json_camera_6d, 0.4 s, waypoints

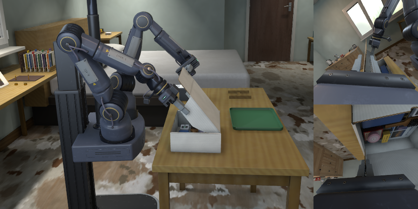R 119 26 1489, 74 67 9, 21 -34 92, 2. L 136 -149 1695, -14 30 -95, -76 58 29, 24. Base. Camera 643, -4 -95 -30
{"right": {"position": [0.119, 0.026, 1.489], "rotation": [-0.646, 0.656, 0.391, 0.207, -0.343, 0.916], "gripper": 0.002}, "left": {"position": [0.136, -0.149, 1.695], "rotation": [-0.636, -0.758, -0.145, -0.760, 0.581, 0.293], "gripper": 0.024}, "base": [0.000, 0.000, 0.000]}

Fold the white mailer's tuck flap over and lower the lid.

{"right": {"position": [0.119, 0.027, 1.490], "rotation": [-0.646, 0.655, 0.391, 0.207, -0.343, 0.916], "gripper": 0.024}, "left": {"position": [0.135, -0.150, 1.694], "rotation": [-0.636, -0.758, -0.146, -0.759, 0.581, 0.293], "gripper": 0.000}, "base": [0.000, 0.000, 0.000]}
